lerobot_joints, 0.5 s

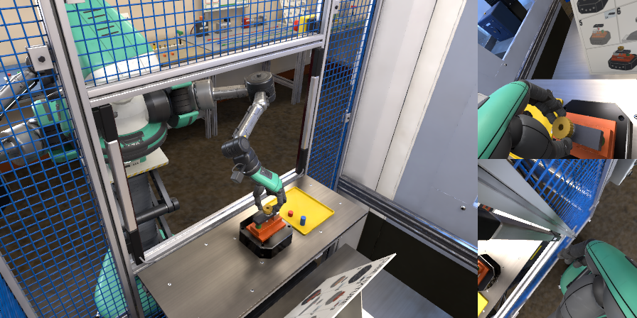R joints 107 58 -32 139 -58 108 -7, 281 -106 378, 18 79 -58, 35 -60 -72, 96, tips 15 -12 123, 21 106 124, 4 106 125, -13 107 122, -28 104 102. L joints 122 54 -112 112 64 -90 106, 541 256 135, 0 0 -100, -68 -73 0, 27, tips 15 -25 125, 24 -68 126, 6 -66 125, -10 -41 66, -21 -39 60. Torso joints 193. Base. Camera 1100 -258 821, -67 48 -56, 57 82 2
{"right_j1.pos": 106.5, "right_j2.pos": 57.9, "right_j3.pos": -32.1, "right_j4.pos": 139.2, "right_j5.pos": -58.3, "right_j6.pos": 108.4, "right_j7.pos": -7.3, "right_grip.pos": 100, "right_thumb_x.pos": 15.0, "right_thumb_y.pos": -12.0, "right_thumb_z.pos": 123.1, "right_index_x.pos": 21.1, "right_index_y.pos": 105.7, "right_index_z.pos": 124.2, "right_middle_x.pos": 4.0, "right_middle_y.pos": 106.2, "right_middle_z.pos": 125.3, "right_ring_x.pos": -12.5, "right_ring_y.pos": 106.7, "right_ring_z.pos": 121.6, "right_little_x.pos": -28.1, "right_little_y.pos": 104.4, "right_little_z.pos": 102.2, "left_j1.pos": 121.5, "left_j2.pos": 53.7, "left_j3.pos": -112.2, "left_j4.pos": 112.2, "left_j5.pos": 63.6, "left_j6.pos": -89.8, "left_j7.pos": 105.6, "left_grip.pos": 28, "left_thumb_x.pos": 15.3, "left_thumb_y.pos": -25.4, "left_thumb_z.pos": 124.7, "left_index_x.pos": 24.2, "left_index_y.pos": -68.2, "left_index_z.pos": 125.9, "left_middle_x.pos": 6.1, "left_middle_y.pos": -66.5, "left_middle_z.pos": 125.2, "left_ring_x.pos": -9.9, "left_ring_y.pos": -40.7, "left_ring_z.pos": 65.8, "left_little_x.pos": -21.0, "left_little_y.pos": -38.7, "left_little_z.pos": 59.9, "t1.pos": 192.6, "forward.pos": 0.0, "left.pos": 0.0, "turn_left.pos": 0.0}

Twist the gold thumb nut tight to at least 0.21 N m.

{"right_j1.pos": 106.7, "right_j2.pos": 57.8, "right_j3.pos": -32.1, "right_j4.pos": 139.1, "right_j5.pos": -58.2, "right_j6.pos": 108.5, "right_j7.pos": -7.3, "right_grip.pos": 100, "right_thumb_x.pos": 14.9, "right_thumb_y.pos": -11.9, "right_thumb_z.pos": 123.1, "right_index_x.pos": 21.1, "right_index_y.pos": 105.6, "right_index_z.pos": 124.2, "right_middle_x.pos": 3.9, "right_middle_y.pos": 106.2, "right_middle_z.pos": 125.3, "right_ring_x.pos": -12.6, "right_ring_y.pos": 106.7, "right_ring_z.pos": 121.6, "right_little_x.pos": -28.2, "right_little_y.pos": 104.3, "right_little_z.pos": 102.2, "left_j1.pos": 123.3, "left_j2.pos": 65.4, "left_j3.pos": -113.3, "left_j4.pos": 117.3, "left_j5.pos": 62.0, "left_j6.pos": -69.1, "left_j7.pos": 71.9, "left_grip.pos": 10, "left_thumb_x.pos": 15.8, "left_thumb_y.pos": -33.7, "left_thumb_z.pos": 123.1, "left_index_x.pos": 23.1, "left_index_y.pos": -62.3, "left_index_z.pos": 124.7, "left_middle_x.pos": 6.1, "left_middle_y.pos": -63.5, "left_middle_z.pos": 124.5, "left_ring_x.pos": -9.9, "left_ring_y.pos": -40.7, "left_ring_z.pos": 62.8, "left_little_x.pos": -20.6, "left_little_y.pos": -38.7, "left_little_z.pos": 57.3, "t1.pos": 192.0, "forward.pos": 0.0, "left.pos": 0.1, "turn_left.pos": 0.0}
